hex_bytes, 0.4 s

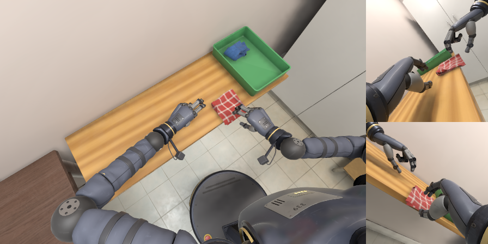R 225 704 274, -35 82 46, -50 -58 65, 45, tips 15 17 125, 23 76 125, 6 77 126, -10 41 65, -21 39 60. L 51 704 297, 50 71 50, -50 70 -50, 41, tips 14 -36 125, 21 -90 125, 4 -93 125, -10 -40 66, -21 -39 59. Base. Camera 751, -1 94 34, 100 1 0

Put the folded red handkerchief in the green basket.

82A6D98A64A97BD86288780080080080080080080080080080080080080080080080080080080080080091A800800800800800800800800800800800800800800800800800800
